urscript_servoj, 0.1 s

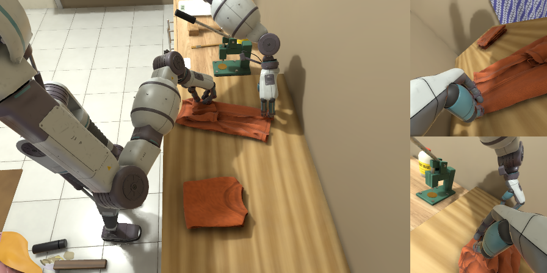R joints 35 18 -70 111 2 -84 70, 480 139 33, -2 10 -100, 100 9 -1, 4, tips 21 46 153, 30 70 154, 6 70 154. L joints 76 30 -99 66 123 -43 -81, 733 65 23, 11 -5 -99, 4 100 -5, 6, tips 21 -44 153, 30 -72 154, 6 -71 154. Torso joints 568. Base. Camera 437 -731 922, 4 60 -80, 100 -7 0
servoj([0.6180, 0.3224, -1.2138, 1.9377, 0.0303, -1.4655, 1.2190]) # right
rq_move(246) # right
set_thumb([0.021, 0.046, 0.153]) # right
set_index([0.030, 0.070, 0.154]) # right
set_middle([0.006, 0.070, 0.154]) # right
servoj([1.3283, 0.5171, -1.7351, 1.1461, 2.1522, -0.7444, -1.4155]) # left
rq_move(241) # left
set_thumb([0.021, -0.044, 0.153]) # left
set_index([0.030, -0.072, 0.154]) # left
set_middle([0.006, -0.071, 0.154]) # left
set_torso([0.568])
set_base([0.000, 0.000, 0.0000])

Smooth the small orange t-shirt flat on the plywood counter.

servoj([0.6062, 0.3182, -1.2217, 1.9393, 0.0143, -1.4670, 1.2275]) # right
set_thumb([0.022, 0.046, 0.153]) # right
set_index([0.030, 0.070, 0.155]) # right
servoj([1.3261, 0.5160, -1.7371, 1.1434, 2.1505, -0.7435, -1.4166]) # left
rq_move(238) # left
set_thumb([0.021, -0.044, 0.154]) # left
set_index([0.031, -0.073, 0.155]) # left
set_middle([0.006, -0.071, 0.155]) # left
